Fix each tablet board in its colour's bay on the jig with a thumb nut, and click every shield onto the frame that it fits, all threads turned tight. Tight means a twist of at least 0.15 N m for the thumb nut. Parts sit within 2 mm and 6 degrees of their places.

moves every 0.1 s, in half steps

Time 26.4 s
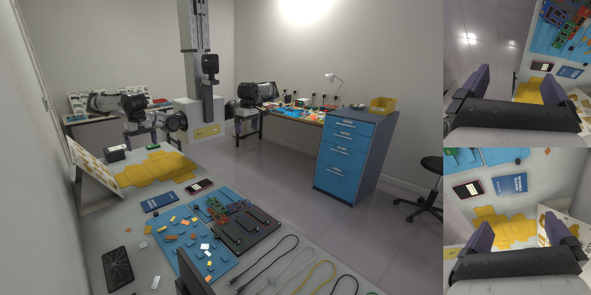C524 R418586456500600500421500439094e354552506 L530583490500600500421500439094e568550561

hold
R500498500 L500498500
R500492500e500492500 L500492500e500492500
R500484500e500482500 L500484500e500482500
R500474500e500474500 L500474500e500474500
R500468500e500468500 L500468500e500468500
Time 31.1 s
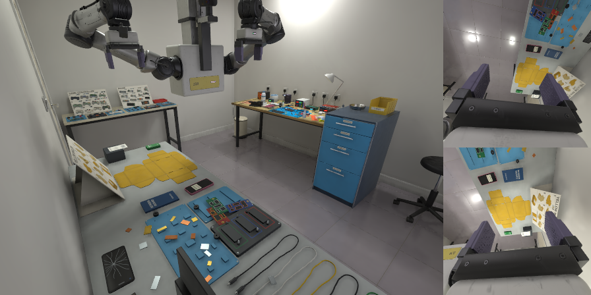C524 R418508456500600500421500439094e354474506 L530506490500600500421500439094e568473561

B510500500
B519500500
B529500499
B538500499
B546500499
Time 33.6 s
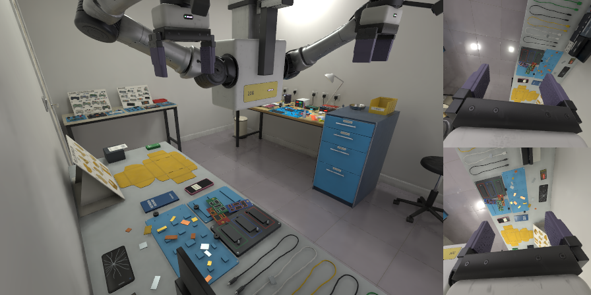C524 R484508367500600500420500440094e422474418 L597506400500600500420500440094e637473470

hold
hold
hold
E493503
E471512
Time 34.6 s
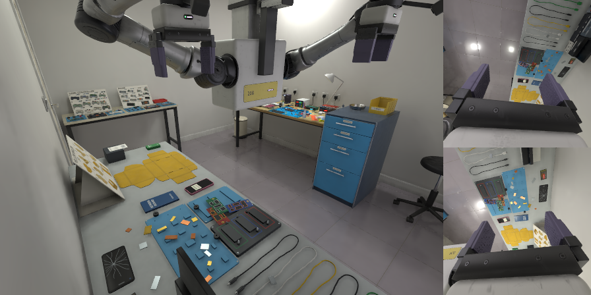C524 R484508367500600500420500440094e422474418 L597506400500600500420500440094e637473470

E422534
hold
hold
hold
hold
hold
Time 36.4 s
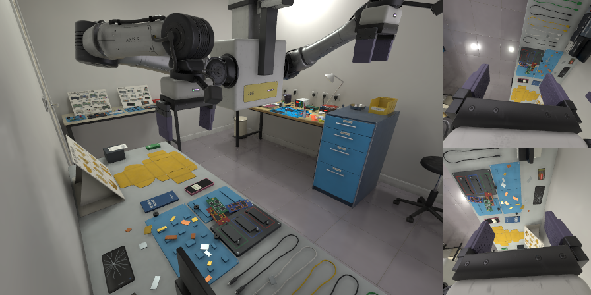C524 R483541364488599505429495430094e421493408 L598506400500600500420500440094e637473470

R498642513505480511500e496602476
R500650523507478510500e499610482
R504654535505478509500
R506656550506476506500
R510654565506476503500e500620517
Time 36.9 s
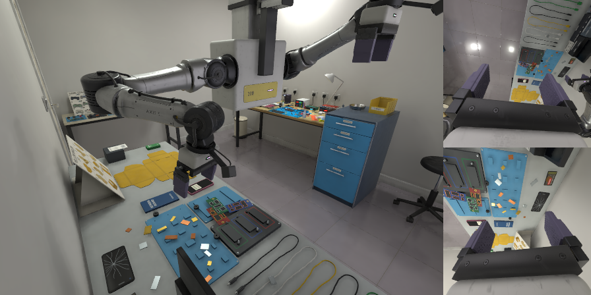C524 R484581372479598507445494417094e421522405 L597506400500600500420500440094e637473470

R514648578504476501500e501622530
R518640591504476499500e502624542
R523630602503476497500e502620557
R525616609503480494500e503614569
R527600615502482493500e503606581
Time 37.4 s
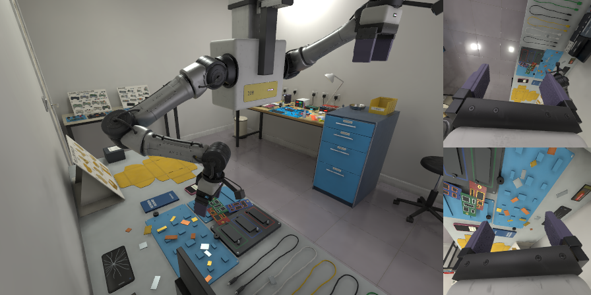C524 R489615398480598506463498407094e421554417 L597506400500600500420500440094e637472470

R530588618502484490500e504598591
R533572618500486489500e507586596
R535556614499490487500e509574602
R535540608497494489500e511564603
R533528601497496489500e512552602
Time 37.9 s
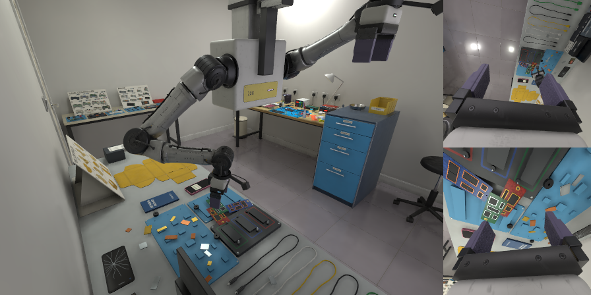C524 R498631427490599504472501404094e423575442 L597506400500600500420500440094e637473470

R532518591497498489500e514542598
R530510580499500490500e514532592
R525504570497500491500e514524584
R523500558496502493500e513518574
R519496548497502494500e511514564
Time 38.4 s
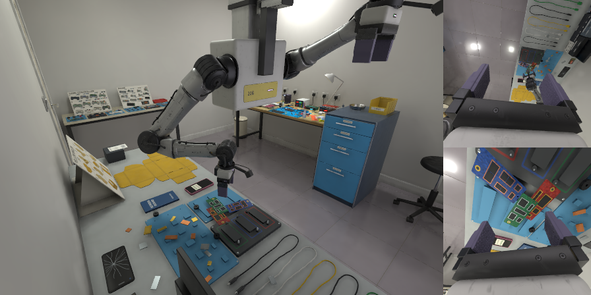C524 R505633446498600501472500404094e427583465 L597506400500600500420500440094e637473470

R516494540499502496500e512508553
R512496527499502496500e509504541
R508496517e505502528
R504498510
hold
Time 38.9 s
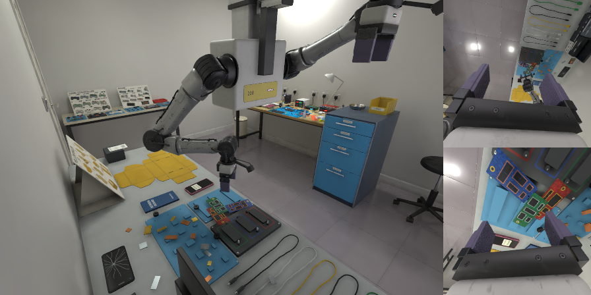C524 R507632452500600500471500404094e429585475 L597506400500600500420500440094e637473470

hold
hold
R507512496500488500468
R519524493500472500500
R530538488499452499500
R536548488499440499500
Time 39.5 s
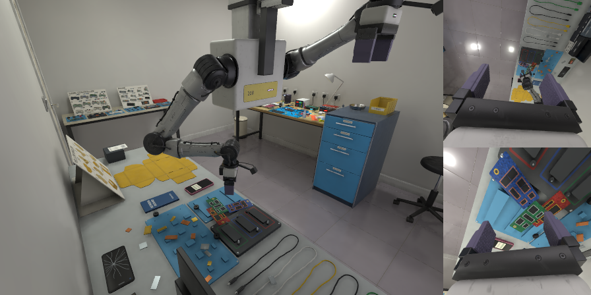C524 R511637451500600500490500401086e431587469 L597506400500600500420500440094e637473470

R537552487501436499500
R538550488501440499500
R530538491501454499500
R519526493500468500500
R509512497500482500500
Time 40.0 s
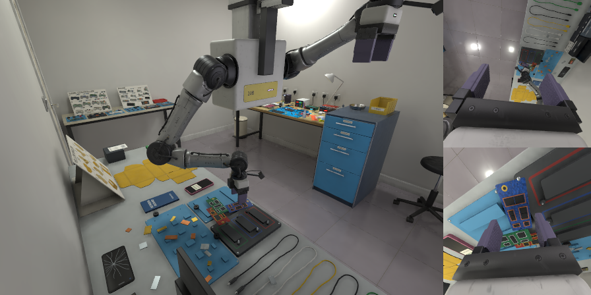C524 R519648448500600500536500407062e438592455 L598506400500600500420500440094e637473470

hold
R500500500
hold
R500502500
R499516501497502500500
R499532501
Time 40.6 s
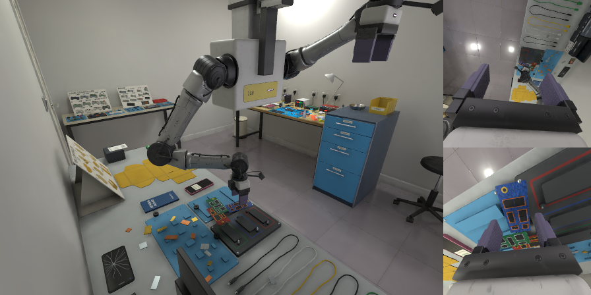C524 R519650448501600499538499408062e438592455 L597506400500600500420500440094e637473470

R499538501496502501500
R500534500
R501526501
R500520500
R499512499
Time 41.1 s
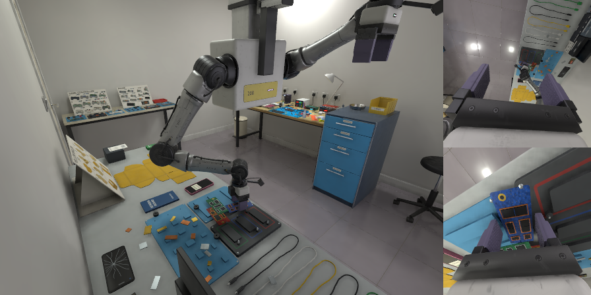C524 R519658448500600498537498407062e440593457 L597506400500600500420500440094e637473470

hold
hold
R500502500499500501481
hold
hold
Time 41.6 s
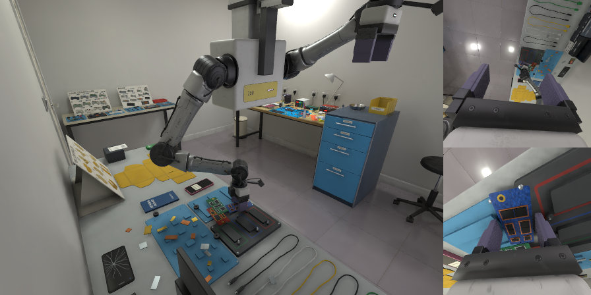C524 R519658448500600498537498407062e440593457 L597506400500600500420500440094e637473470

hold
hold
hold
R500502497
hold
R500502500500502500492
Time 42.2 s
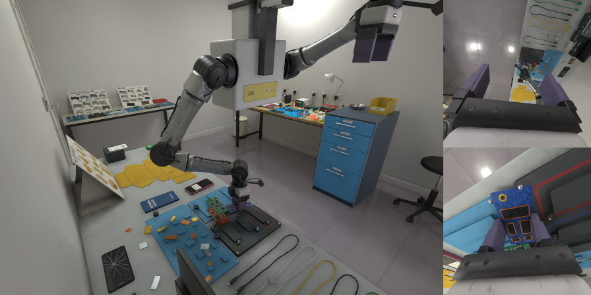C524 R519658448500600497537498407049e440593457 L597506400500600500420500440094e637473470

hold
R500502500500500500500
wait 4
R499500499500500500513
hold
hold
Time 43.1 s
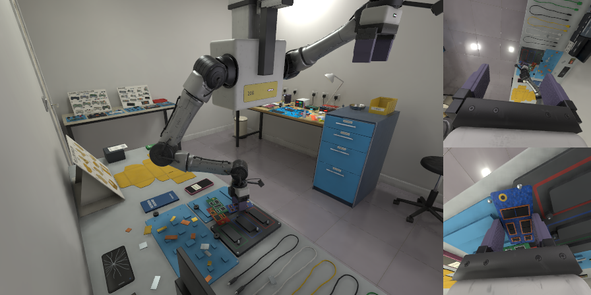C524 R519658448500600497537498407057e440593457 L597506400500600500420500440094e637473470

hold
hold
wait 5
R500500503
hold
hold
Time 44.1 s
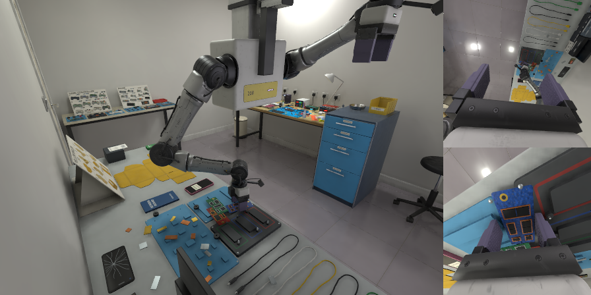C524 R519658448500600497537498407062e440593457 L597506400500600500420500440094e637473470

hold
R500478500
R500458500
R500452500
R500460500
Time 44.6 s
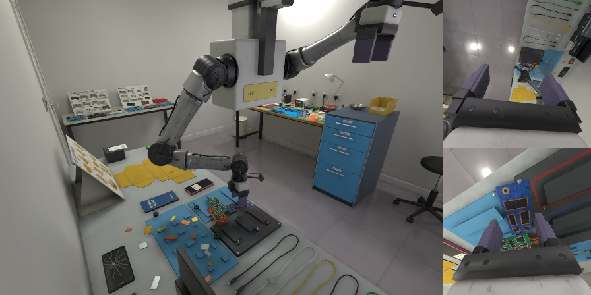C524 R519650448500600497537498407062e438592456 L597506400500600500420500440094e637473470

R501476501
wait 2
R500500500
hold
R500500497503502500500
R503502494506502497500
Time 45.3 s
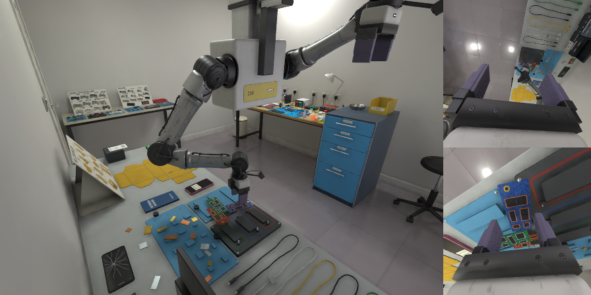C524 R519648448500600498537498407062e438592455 L597506400500600500420500440094e637473470

R503502494
hold
hold
R500516500
R499534499501500501500
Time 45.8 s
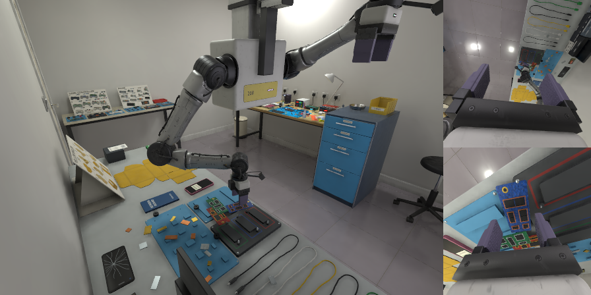C524 R519649447501600500536499407062e438592455 L597506400500600500420500440094e637473470

R500540500
R501536501e507506510
R501528501501498499500e505506509
R499520501
R499512499
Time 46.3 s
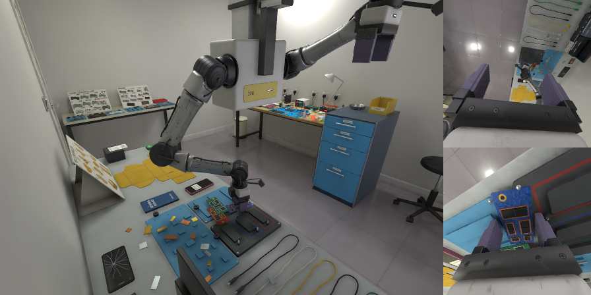C524 R519658447501600501537501407062e440593456 L597506400500600500420500440094e637473470

hold
hold
hold
R500504500500500500481
hold
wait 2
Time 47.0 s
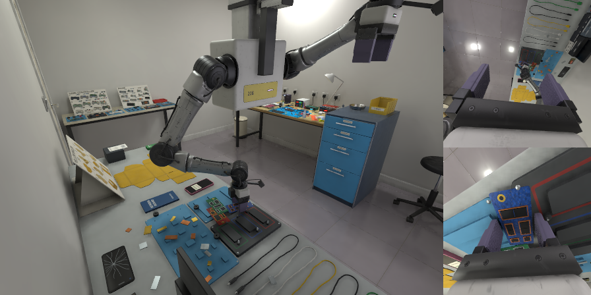C524 R519658447501600500537500407056e440593456 L597506400500600500420500440094e637473470

hold
R499502504
hold
hold
R499478501501506501500
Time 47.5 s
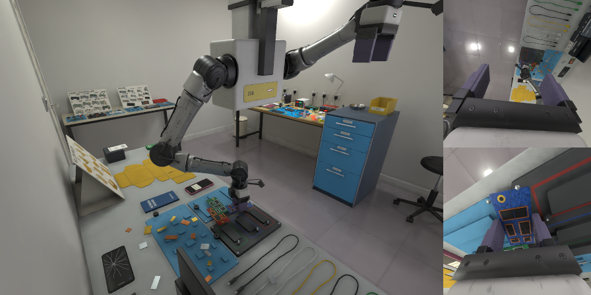C524 R519658447501600500537500407053e440593456 L597506400500600500420500440094e637473470

R500454500501514501500
R503436483500530500500
R505436465500548500500
R508456448500562500500
R510482438499570501500
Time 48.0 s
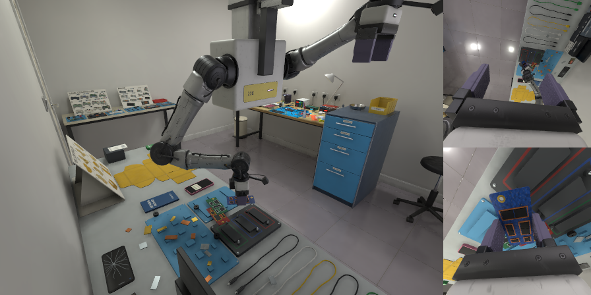C524 R520645439501600501498501400053e440594459 L597506400500600500420500440094e637473470

R511496431499572501500
R511500431499572501500
R510500432499572501500
R510504435499572501500e557528525
R508514445499564501500
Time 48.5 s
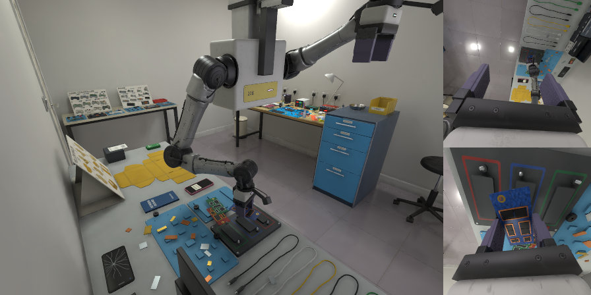C524 R523645422500600500438500422053e452601465 L597506400500600500420500440094e637473470

R506524461500552500500
R503534477497536500500
R500536492497522500500
R500526500500510500500
hold
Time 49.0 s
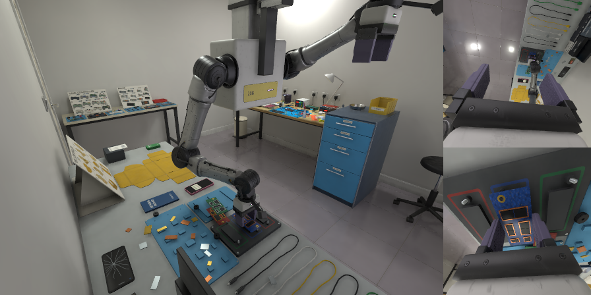C524 R524652418500600500421500439053e460604469 L597506400500600500420500440094e637473470

hold
hold
hold
R500504500
R501508499497500500500
R501510499
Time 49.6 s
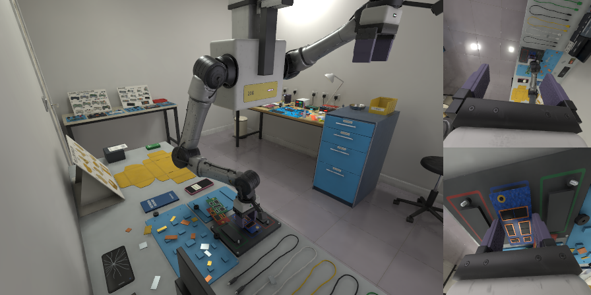C524 R524653417500600499421499439053e460604469 L597506400500600500420500440094e637473470

R503508500
R500508500
R500510500
R500510500
R500510500
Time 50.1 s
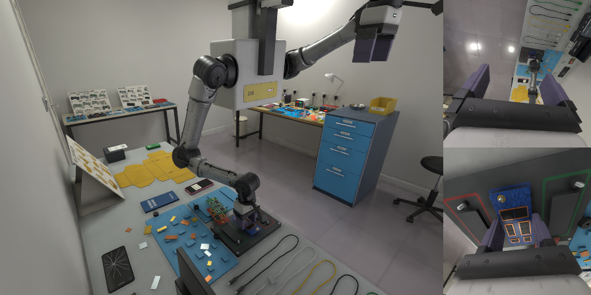C524 R524656417500600499421499439053e460604469 L597506400500600500420500440094e637473470

hold
hold
hold
R500500500500500500510
R500500500500500500508
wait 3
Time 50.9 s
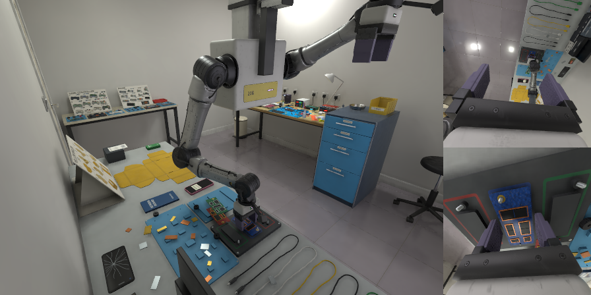C524 R524656417500600499421499439063e460604469 L597506400500600500420500440094e637473470

hold
hold
hold
R499480499500498500500
R494460497500494500469
R468456484500490500500
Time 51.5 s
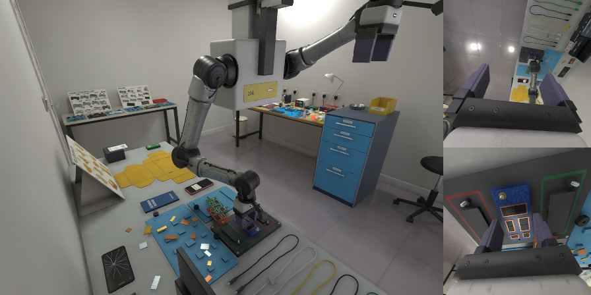C524 R524652417500600499422499438052e459603468 L598506400500600500420500440094e637473470

R438466470500486500500
R412480457501482501500
R402492453503480500500
R405500456501480499500
R416504462500482500500
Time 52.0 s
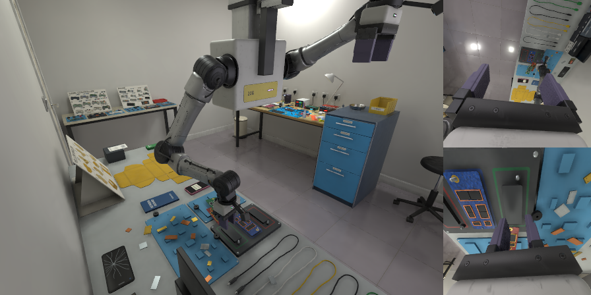C524 R503647407500600500433500426030e441595462 L597506400500600500420500440094e637473470

R445512475500486500500
R472520485500490500500
R490516496
hold
hold
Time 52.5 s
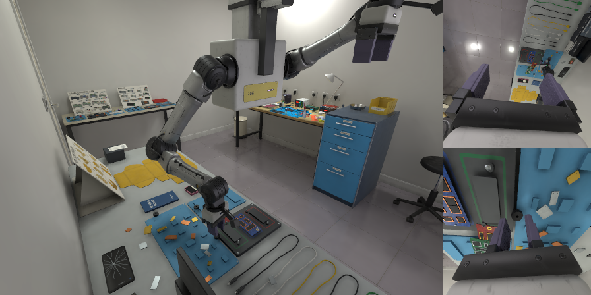C524 R495651404500600500439500421030e436591459 L597506400500600500420500440094e637473470

hold
hold
hold
R500512500506498494500
R500524500513498488500
R499528499514500483500
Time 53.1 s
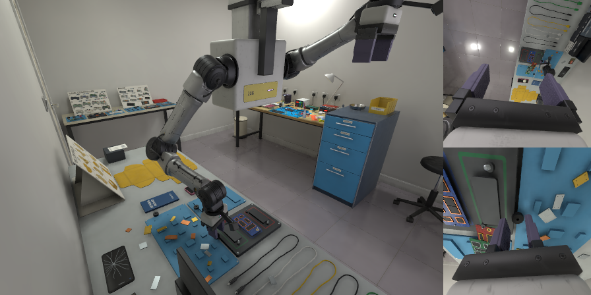C524 R495654404506600506440508421030e436591459 L597506400500600500420500440094e637473470

R500526500513500485500
R501524501
R501518501504500496500
R501510501501500499500
R500504500
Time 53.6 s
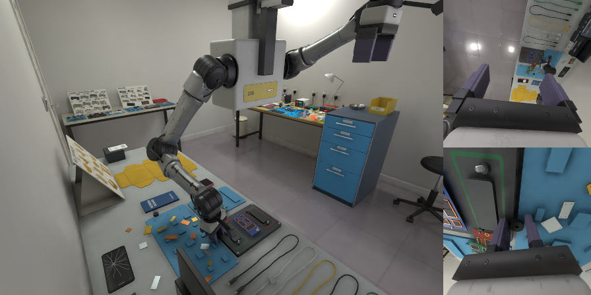C524 R495658404512599511440516421030e437592458 L597506400500600500420500440094e637473470

hold
hold
R500500500500500500481
hold
hold
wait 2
